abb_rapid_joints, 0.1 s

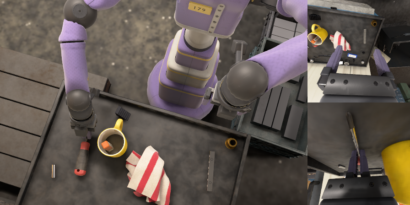R joints 89 43 -114 65 -87 41 -165, 495 -253 18, 40 7 -91, -16 99 0, 5. L joints 139 21 -116 74 -48 97 -134, 369 83 320, 0 0 -100, 0 100 0, 68. Torso joints 473. Camera 557 -18 976, -22 -7 -97, -29 96 0
T_ROB_R: MoveAbsJ [88.5,43.2,-113.9,64.7,-87.3,41.2,-165.3], vmax, fine, tool0;
T_ROB_R: g_MoveTo 5.2;
T_ROB_L: MoveAbsJ [138.7,21.2,-115.5,74.5,-47.9,97.0,-134.0], vmax, fine, tool0;
T_ROB_L: g_MoveTo 68.0;
Set_torso [473.4];

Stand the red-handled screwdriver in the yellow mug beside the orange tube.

T_ROB_R: MoveAbsJ [89.5,43.6,-114.0,65.7,-87.6,42.0,-164.2], vmax, fine, tool0;
T_ROB_R: g_MoveTo 0.0;
